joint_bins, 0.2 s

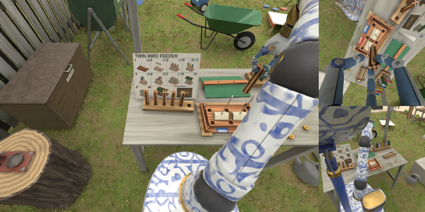R joints 34 25 2 67 0 88 -32, 479 -269 1200, -1 2 -100, 100 -2 -1, 27, tips 0 -28 147, 17 7 147, -16 6 146. Torso joints 578. Base. Head 0 54. Camera 13 151 1593, 59 0 -81, 0 -100 0

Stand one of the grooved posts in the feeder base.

146 141 123 108 129 136 104 22 128 128 128 128 128 128 128 128 128 128 128 128 128 128 128
